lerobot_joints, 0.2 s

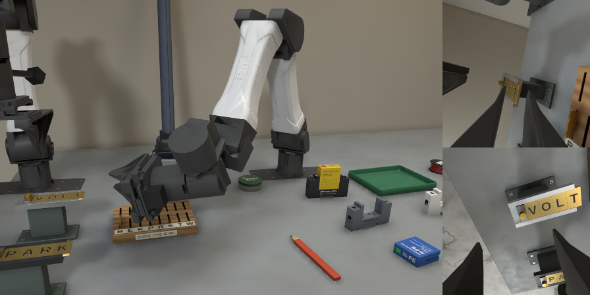R joints 11 -4 101 80 90 12, 277 -249 153, 5 1 -100, 2 100 1, 75. L joints 40 28 118 -24 24 65, 265 -96 94, -32 -92 -22, -2 24 -97, 23. Camera 861 -21 339, -94 17 -31, 17 99 2
{"right_j1.pos": 10.9, "right_j2.pos": -3.9, "right_j3.pos": 100.7, "right_j4.pos": 80.0, "right_j5.pos": 89.8, "right_j6.pos": 11.8, "right_grip.pos": 100, "left_j1.pos": 39.9, "left_j2.pos": 28.4, "left_j3.pos": 117.9, "left_j4.pos": -23.8, "left_j5.pos": 24.0, "left_j6.pos": 65.4, "left_grip.pos": 31}

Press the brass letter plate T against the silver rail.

{"right_j1.pos": 10.9, "right_j2.pos": -3.9, "right_j3.pos": 100.7, "right_j4.pos": 80.0, "right_j5.pos": 89.8, "right_j6.pos": 11.8, "right_grip.pos": 100, "left_j1.pos": 39.8, "left_j2.pos": 26.9, "left_j3.pos": 117.4, "left_j4.pos": -18.4, "left_j5.pos": 24.6, "left_j6.pos": 62.6, "left_grip.pos": 31}
